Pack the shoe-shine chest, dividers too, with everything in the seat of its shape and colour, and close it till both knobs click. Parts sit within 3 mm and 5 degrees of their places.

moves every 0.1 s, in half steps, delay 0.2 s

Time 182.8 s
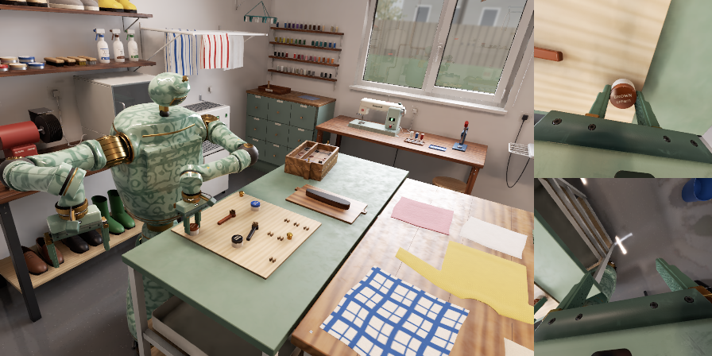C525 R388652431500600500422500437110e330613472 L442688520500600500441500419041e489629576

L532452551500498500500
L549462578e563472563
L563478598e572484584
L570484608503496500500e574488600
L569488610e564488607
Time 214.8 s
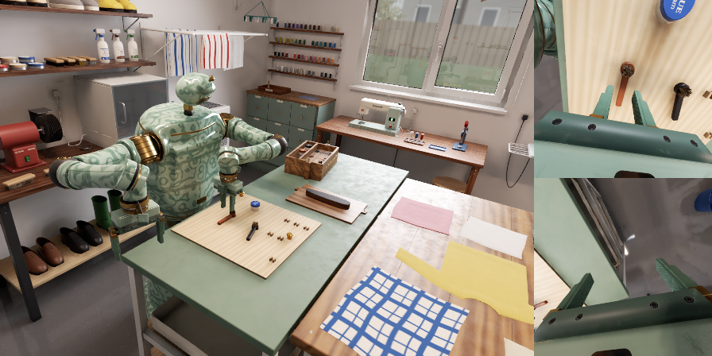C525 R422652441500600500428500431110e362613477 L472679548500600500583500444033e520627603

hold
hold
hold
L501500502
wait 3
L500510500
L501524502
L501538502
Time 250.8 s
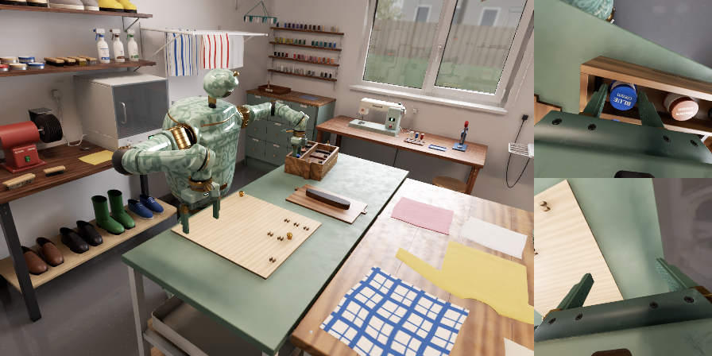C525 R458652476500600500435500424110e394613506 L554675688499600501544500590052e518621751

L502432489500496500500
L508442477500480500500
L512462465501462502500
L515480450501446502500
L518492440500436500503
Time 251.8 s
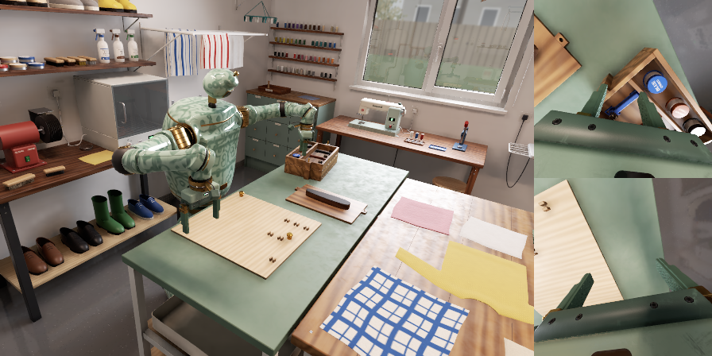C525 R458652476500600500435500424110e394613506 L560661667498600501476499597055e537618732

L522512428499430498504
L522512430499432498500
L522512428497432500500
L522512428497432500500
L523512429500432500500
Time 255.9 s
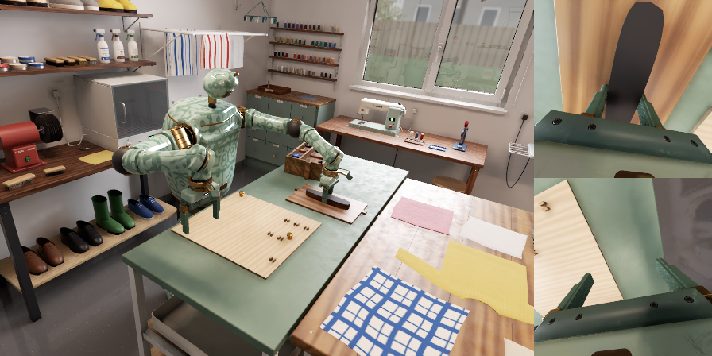C525 R458652476500600500435500424110e394613506 L583690597500600500444500417048e546623659

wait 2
L498486501
L498472501
L500452500e500468500
L498438501
L498434501
L500438500
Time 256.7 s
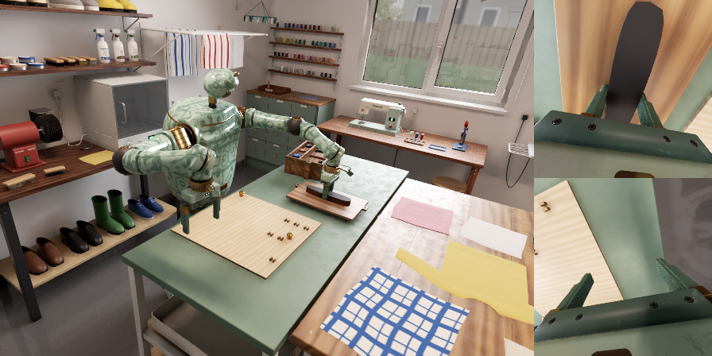C525 R458652476500600500435500424110e394613506 L583684597499600500444500417048e546620659

L500442500
L498438501
L498424511
L497414527500502500500
L497420551500516500500
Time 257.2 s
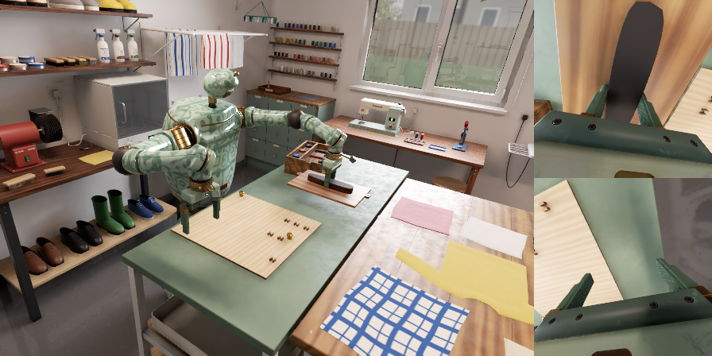C525 R458652476500600500435500424110e394613506 L583668598499600500444500417048e546611660

L498436573500532500500
L498456593500540500500
L496474604500540500500
L496488611500542500500e506502614
L495494610500540500500e498508610
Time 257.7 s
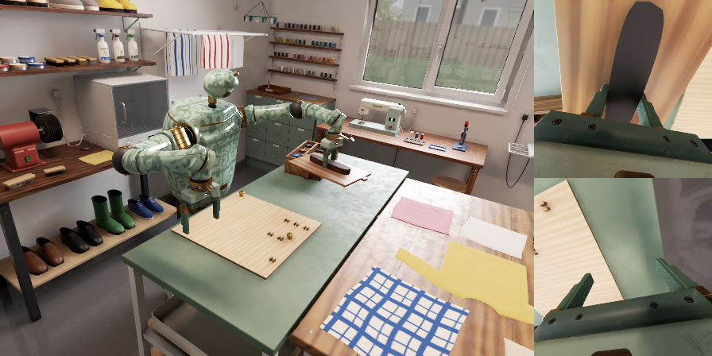C525 R458652476500600500435500424110e394613506 L582652615500600500425500434048e548603677

L496496611500540500500e493514603
L495498610500540500500e485514599
L495498610500540500500
L495498610501540502500
L495500610501540502500
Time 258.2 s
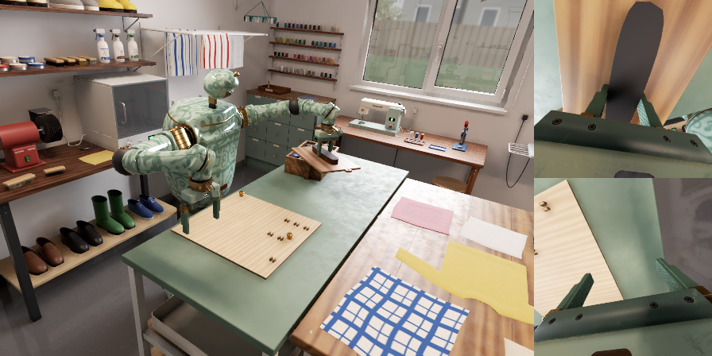C525 R458652476500600500435500424110e394613506 L581652648500600499404500472048e546606711

L496500608500540500500
L496498608500540500500
L495498610502540499500
L495500610502540499500
L495500610500538500500
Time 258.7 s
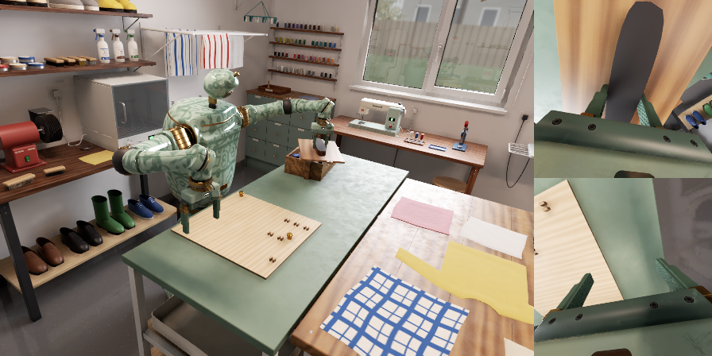C525 R458652476500600500435500424110e394613506 L581652677500600500401500511048e536613733

L496500604500534500500
L496502591500530500500
L497506564502522499500
L498510536502514499500
L498506514500506500500
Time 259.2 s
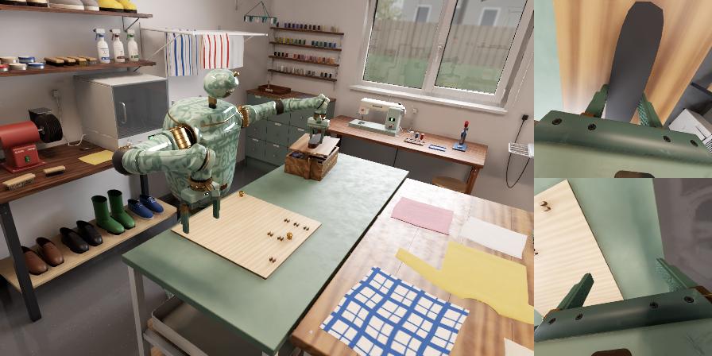C525 R458652476500600500435500424110e394613506 L580654701499600499408500540048e526617745

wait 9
L497494500
hold
hold
L498498504502502499500
L499504506
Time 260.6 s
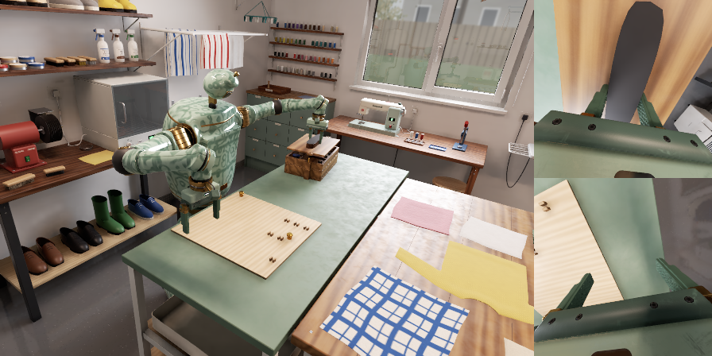C525 R458652476500600500435500424110e394613506 L580655704499600500410500544048e524618747

L498510504503502500500
L498512501
L499508498500500500500
L497504500
L498502501
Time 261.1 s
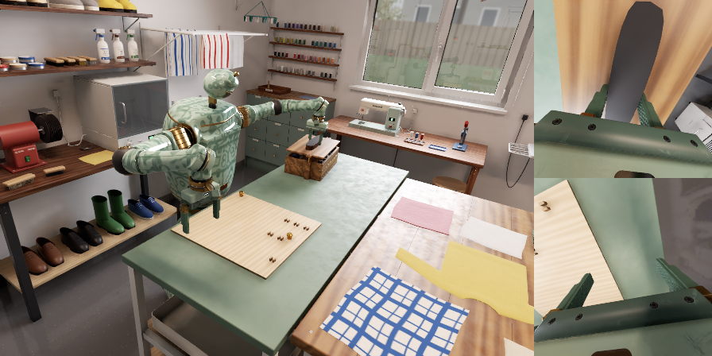C525 R458652476500600500435500424110e394613506 L580658705499600501411499545048e523618747

L498502501
hold
hold
hold
L497500500
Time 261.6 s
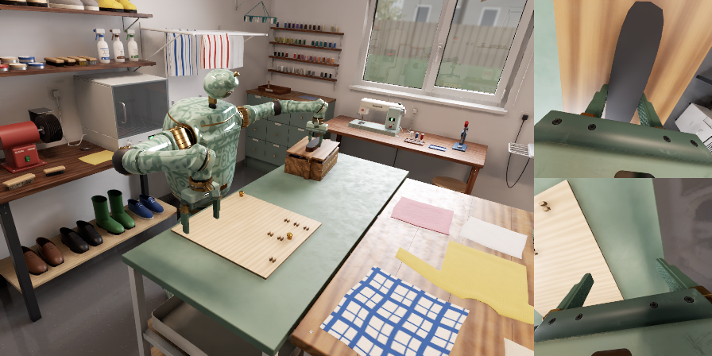C525 R458652476500600500435500424110e394613506 L580660705499600501411499545048e523619747

L497508500
L498512501
L498512501
L498510501
L498506501
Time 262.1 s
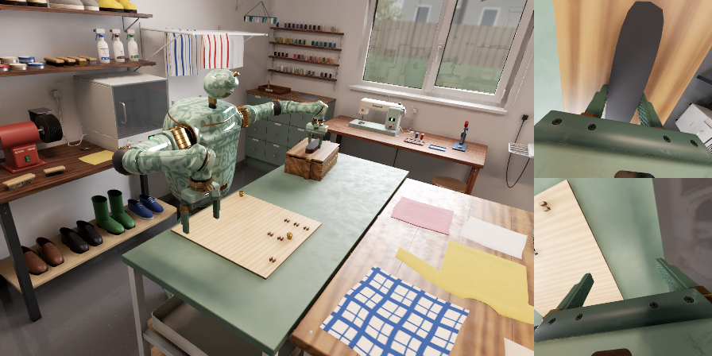C525 R458652476500600500435500424110e394613506 L580664705499600501411499545048e523619748

L499502498
hold
hold
hold
L498500501500500500510
L498500501500500500509
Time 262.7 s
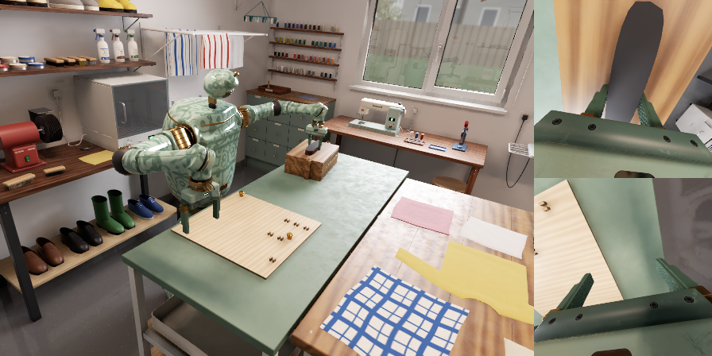C525 R458652476500600500435500424110e394613506 L580665704499600501411499545048e523619748

hold
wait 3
L498486501
L498474501
L499470498
L500472500
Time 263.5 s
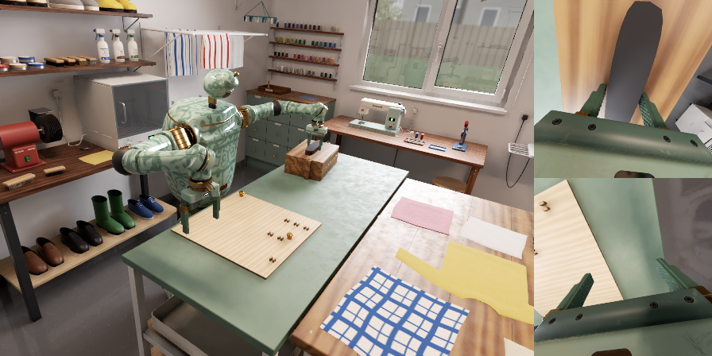C525 R458652476500600500435500424110e394613506 L580663705499600501411499545057e523619748

L500482500
hold
hold
hold
B498502498
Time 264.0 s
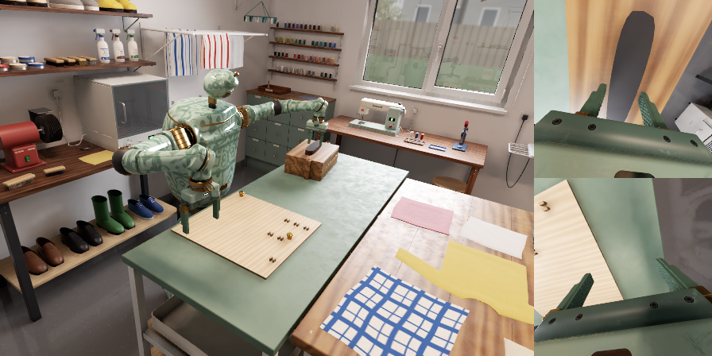C525 R458652476500600500435500424110e394613506 L580659704499600501411499545057e523618747

B491508490
B483516480
B476523472
B471527467
B469529464
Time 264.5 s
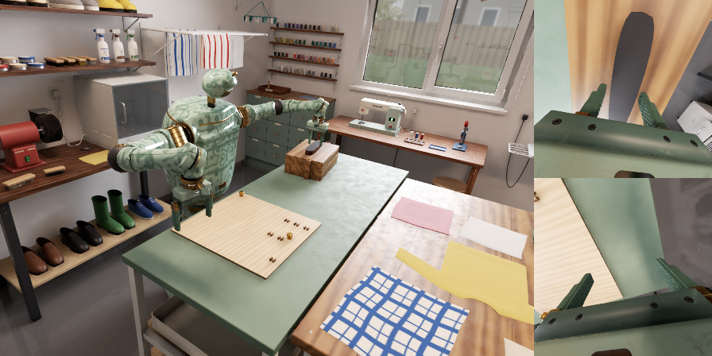C525 R446652484500600500431500428110e384613517 L580659705499600501413499550057e526618751

B471527465
B475523470
B481517478
B489510488
hold
